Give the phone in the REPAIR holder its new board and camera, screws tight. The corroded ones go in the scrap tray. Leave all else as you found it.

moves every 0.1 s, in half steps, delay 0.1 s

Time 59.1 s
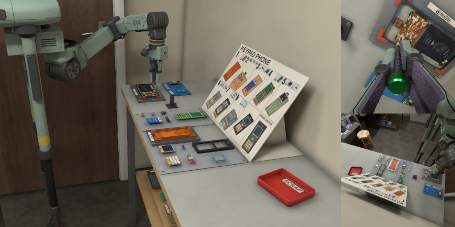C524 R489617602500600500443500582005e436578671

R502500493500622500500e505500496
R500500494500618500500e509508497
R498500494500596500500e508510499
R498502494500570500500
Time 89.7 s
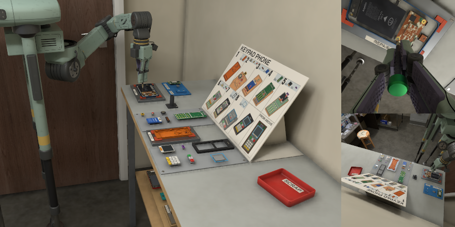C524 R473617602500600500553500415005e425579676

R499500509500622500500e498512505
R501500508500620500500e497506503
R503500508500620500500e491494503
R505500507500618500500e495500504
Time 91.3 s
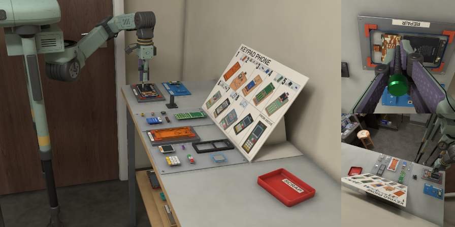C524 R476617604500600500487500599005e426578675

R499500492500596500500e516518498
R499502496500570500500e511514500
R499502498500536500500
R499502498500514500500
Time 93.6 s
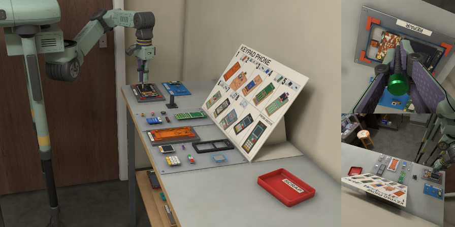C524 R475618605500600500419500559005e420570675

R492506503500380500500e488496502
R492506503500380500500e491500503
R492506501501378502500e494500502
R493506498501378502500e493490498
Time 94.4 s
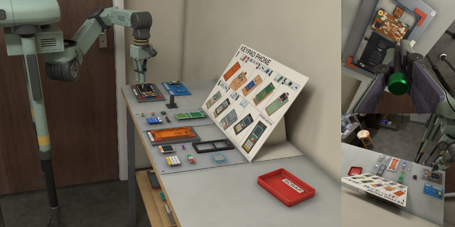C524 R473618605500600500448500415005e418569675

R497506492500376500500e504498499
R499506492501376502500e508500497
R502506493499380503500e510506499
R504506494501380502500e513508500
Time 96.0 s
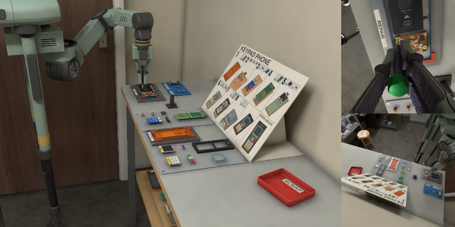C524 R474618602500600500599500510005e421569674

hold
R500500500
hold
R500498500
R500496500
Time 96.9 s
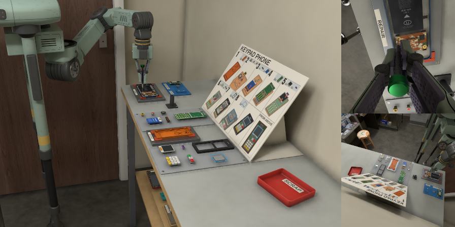C524 R474617602500600500599500510005e421568673

R500482500
R500482500
hold
hold
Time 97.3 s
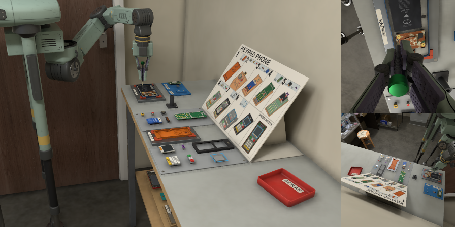C524 R474614602500600500599500510005e421567673

hold
hold
R514500504500508500500
R531498508500522500500
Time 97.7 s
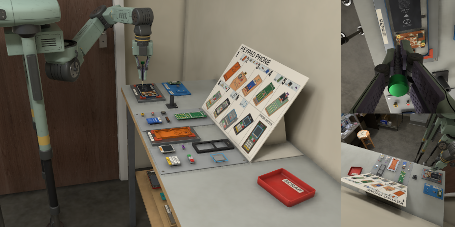C524 R475614602500600500600500508005e422567673

R558496515500540500500
R582494522500558500500
R601498528500570500500e567548487
R608502530499574498500
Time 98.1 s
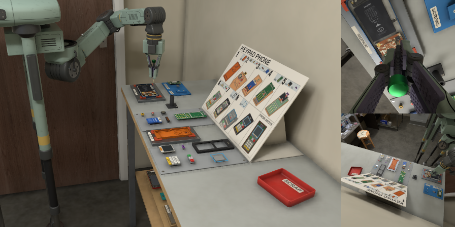C524 R491613606499600500595501469005e433575671

R604510529499572498500e553520475
R592514527501566497500e539500473
R571516520501550496500e529504481
R544518512501532496500
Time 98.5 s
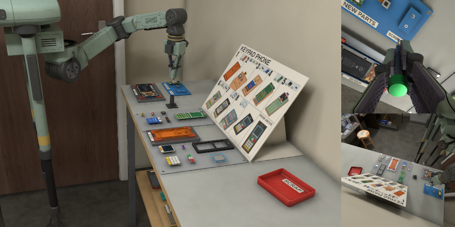C524 R511615612499600499571501430005e442578666

R521514505501514497500
R507508502
R500504500
hold
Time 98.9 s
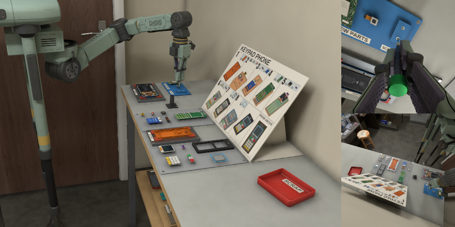C524 R513618613500600500567500426005e444579665

hold
R500502500
R500502500501500502500
hold
R499500498
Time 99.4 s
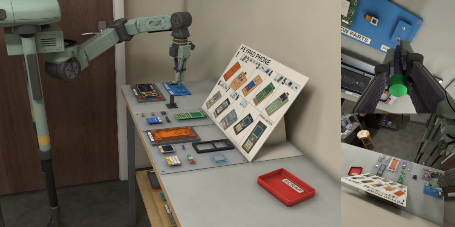C524 R513618613499600500567501426005e444579665

R499500498502500499500
hold
hold
hold
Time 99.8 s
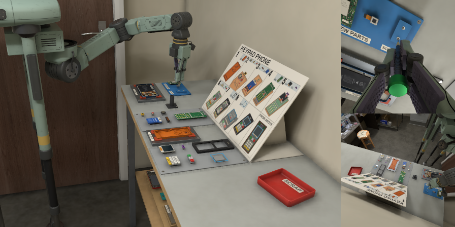C524 R513618613499600501567501426005e444579665

hold
R500502500
R500504500
R500504500
R500502500
hold
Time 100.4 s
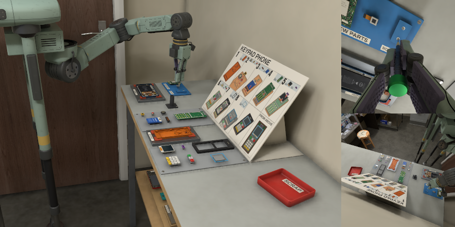C524 R513619612499600501567501426005e444579665

hold
R500502500
hold
R500502500
R500502500
R498502501
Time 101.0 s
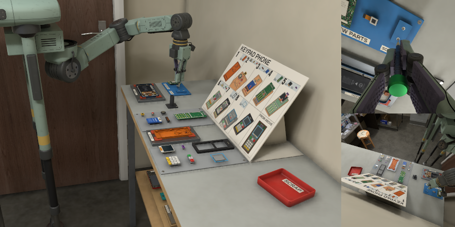C524 R513619612499600501567501426005e444579665

R497502499
R497502497
R494502496
R494500496
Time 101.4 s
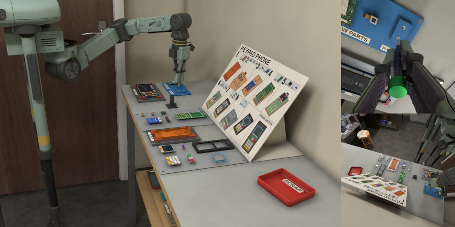C524 R512619612499600501567501426005e444579665

hold
R497492497
R497488497
R499490498
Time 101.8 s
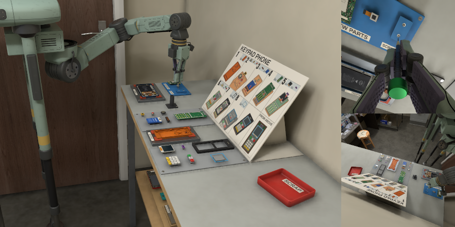C524 R512618611499600501567501426005e444579665

hold
hold
hold
R499492496
R496484489
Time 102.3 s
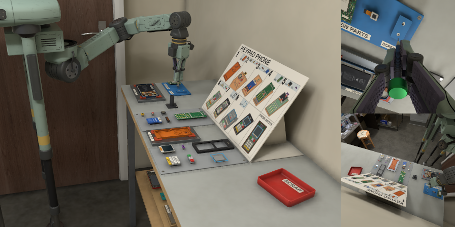C524 R512617611499600501567501426005e444578665

R492472465497502499500
R488462441
R483458415498504501500
R479460399499504503500
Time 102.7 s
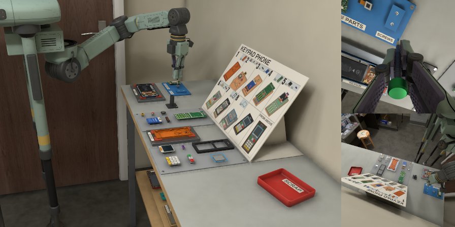C524 R510611602500600500566500425005e447573660

R479474393496504506500
R481488399493504509500
R487504422493504509500e537506459
R492512452496502506500e524512477
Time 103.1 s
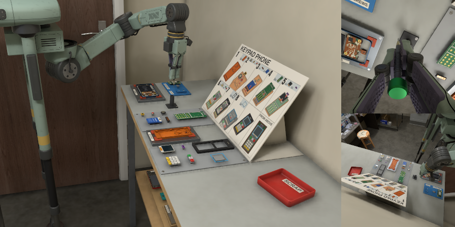C524 R506606580495600497563501423005e455571649

R496512478
R499508492
R500506500
hold
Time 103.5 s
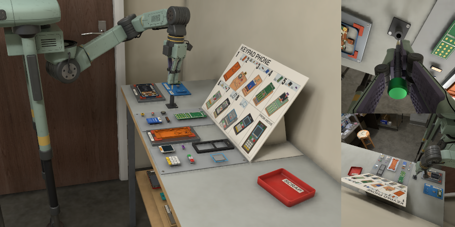C524 R505608576493600496563501422005e457572648

hold
hold
R502504499
R502512499
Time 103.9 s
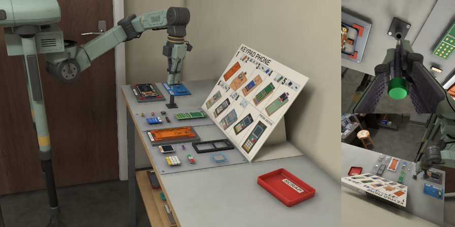C524 R505609576493600496563501423005e457572648

R502528499
R500540500
R500548500
R500546500
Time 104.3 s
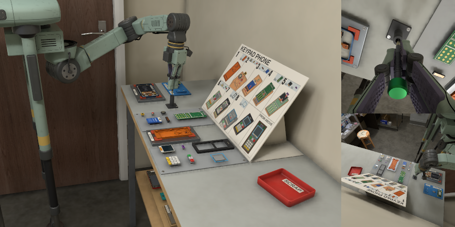C524 R505617576493600496563501423005e457575650

R500532500
R500518500500500500526
hold
hold
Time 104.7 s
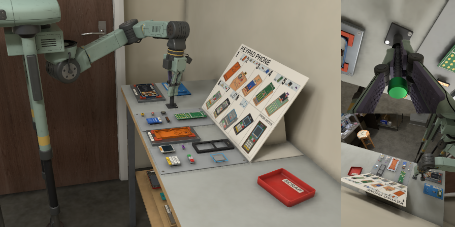C524 R505622576493600496563501423012e458578651

hold
hold
hold
hold
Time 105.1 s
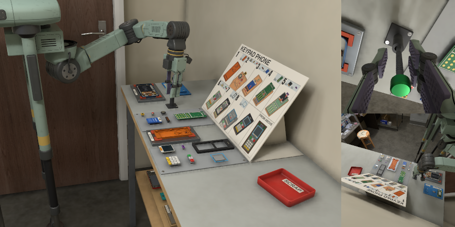C524 R505621576493600496563501423032e458578651

hold
R500488500
R500474500
R500450500
R500432500
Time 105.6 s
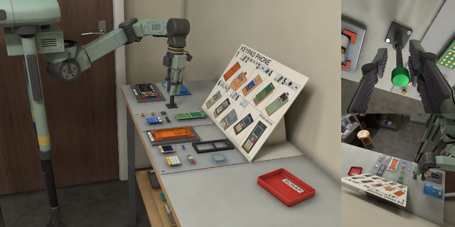C524 R506616576493600496563501423032e457575650

R500418500
R498416501497500497500e495468485
R495424504492500488500e481480511
R491440510483502476508
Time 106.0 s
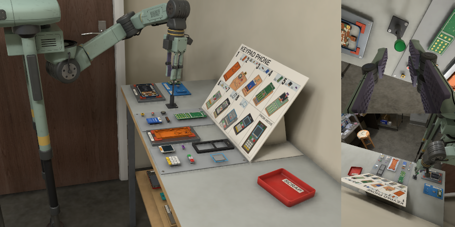C524 R505599576497600493563496423032e455568648

R484458516471502459500
R479472518463502449500
R483482517468500456500
R489490510477500472500
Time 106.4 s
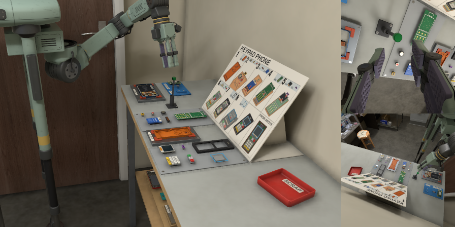C524 R501591580528592472555460427040e441575666

R495496504489502487500
hold
R500500500500500500500
hold
R498502501
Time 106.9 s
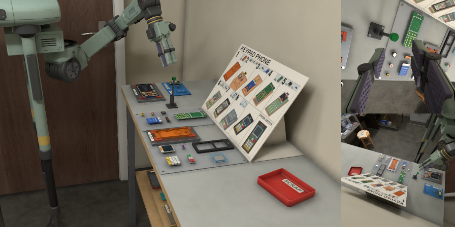C524 R501591580534588467552454429040e438578669

R493510509511502502500
R484520521524506502500
R471538538541512502500e493474492
R460556555551518505500
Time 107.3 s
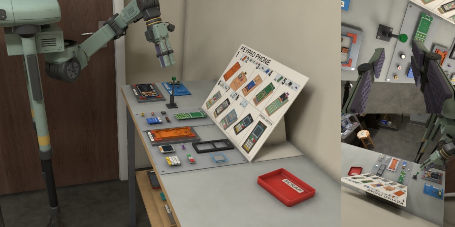C524 R497595585531593481549467420040e437574668

R452574562544522510500
R450586562530526513500
R452590557516526522500
R458586549509524531500e480538526
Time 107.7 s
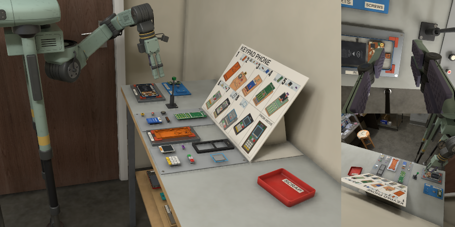C524 R487613597520598499535492407040e431578673

R470568534504518528500e478512516
R480544522503512520500e486502509
R491518510
hold
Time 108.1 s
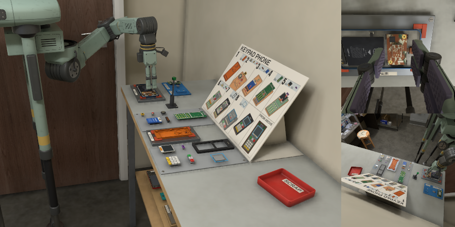C524 R482623603505600500527498404040e428581675

hold
hold
R500504500498500501480
R500508500
R500514500
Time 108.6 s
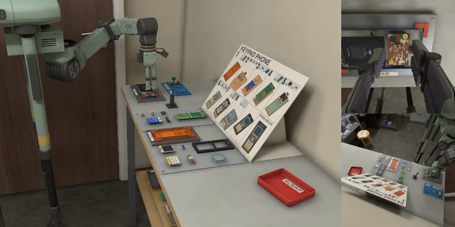C524 R482624603505600499527498404036e428582676

R500518500
R500520500500498500500
R500518500
R500516500
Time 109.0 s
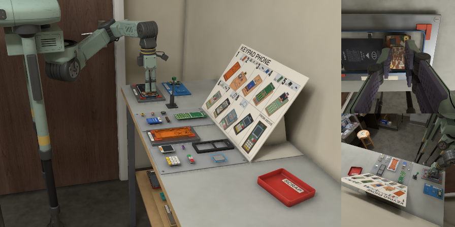C524 R482628603505600499527498404020e428583676

R500512500
R500508500
R500504500
R500502500
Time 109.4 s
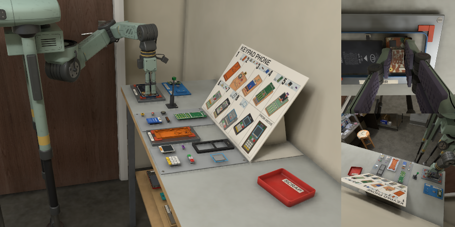C524 R482630603505600499527498404020e428584676

R500502500500500500490
R500502500500500500490
R500502500500500500490
R500502500500500500495
hold
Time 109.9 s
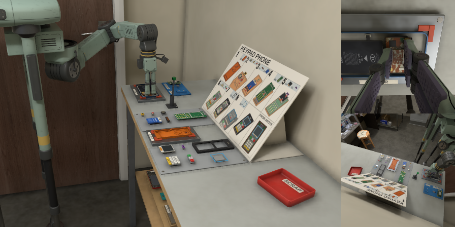C524 R482630603505600499528498404016e428584676

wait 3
R500494500
R499482496
R499464479499500492500
R499452456498500484500
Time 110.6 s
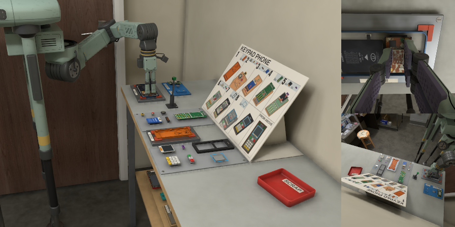C524 R482627602505600499528498404016e429582676

R500448422495500474500
R507452394493500468500
R521464378491498475500e571470443
R534476373488496485500e598498429
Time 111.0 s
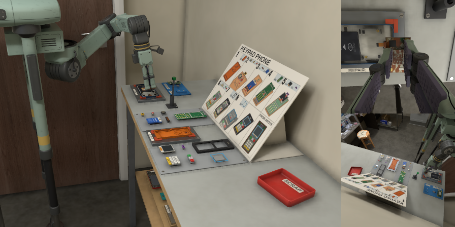C524 R484616581526597496527489404016e438573667

R543486376485494495500e595500420
R544490385487494498500e586504419
R536492411491496499500e572520434
R524496443493498498500e547522458
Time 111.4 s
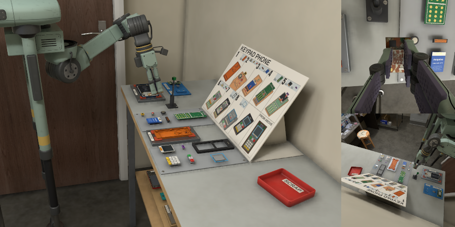C524 R492614559528595490530481406016e456574650

R512500474
hold
R502500499
hold
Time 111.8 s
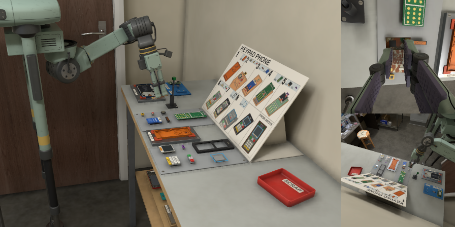C524 R494613554529595488530479407016e459575648

R500500500
B499498500
B500494500
B500490500
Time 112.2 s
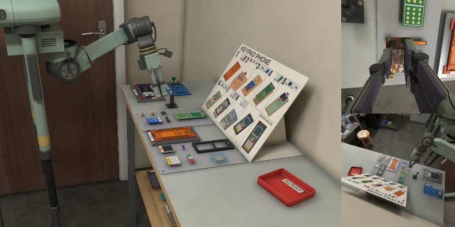C524 R494613554529595487530479407016e459575647

B500486500
B500482500
B501478500
B501474500
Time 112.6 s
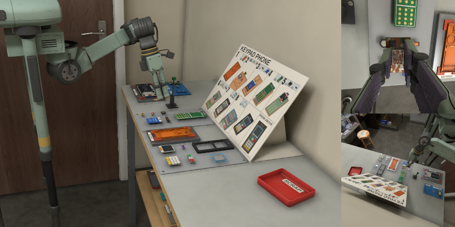C524 R497613548529595488530479407016e462575641

B501471500
B500468500
B500466500
B500462500
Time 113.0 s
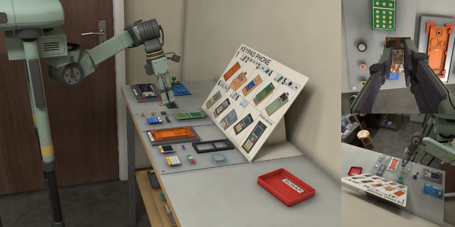C524 R503613536529595488530479407016e468575629

B501460500
B501458500
B501458500
B501457500
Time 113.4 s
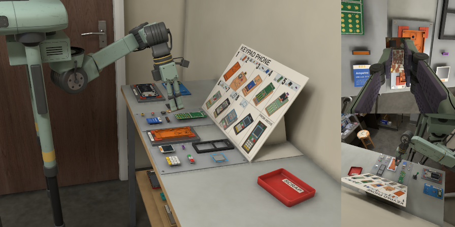C524 R510613521529595488530479407016e476575613

B501455500
B501454500
B501455500
B501456500
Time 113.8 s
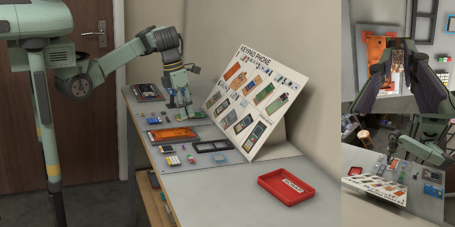C524 R519613503529595488530479407016e485575595

B500457500
B500458500
B501460500
B501461500
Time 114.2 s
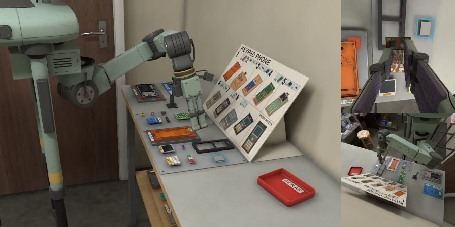C524 R527613487529595488530479407016e493575579

B501462500
B500466500
B500470500
B501473500
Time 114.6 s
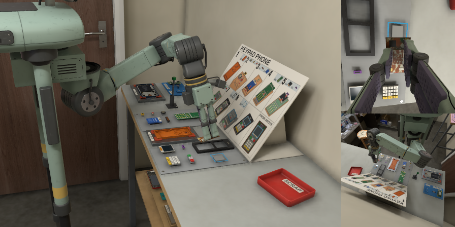C524 R534613473529595488530479407016e499575566

B501476500
B500479500
B500483500
B500487500
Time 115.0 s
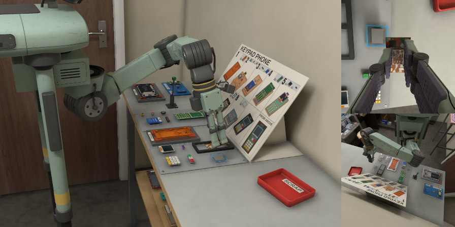C524 R538613464529595488530479407016e503575558

B500492500
B500496500
hold
hold
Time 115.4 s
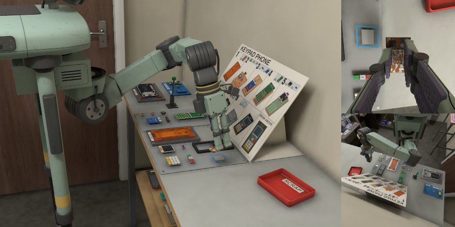C524 R540613462529595488530479407016e504575556

hold
hold
R515502488500498500500
R536502475498496501500
